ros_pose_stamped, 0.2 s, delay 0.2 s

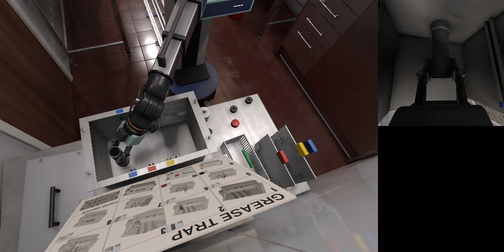R 679 -560 96, 24 -66 -71, 94 34 0, 39. Camera 931 -419 767, -38 19 -91, 32 95 6
pose: {position: {x: 0.6788, y: -0.5597, z: 0.0956}, orientation: {x: 0.530, y: 0.757, z: -0.218, w: 0.314}}
gripper: {position: 0.0387}

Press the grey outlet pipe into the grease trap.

pose: {position: {x: 0.6785, y: -0.5584, z: 0.0966}, orientation: {x: 0.530, y: 0.757, z: -0.218, w: 0.313}}
gripper: {position: 0.0619}
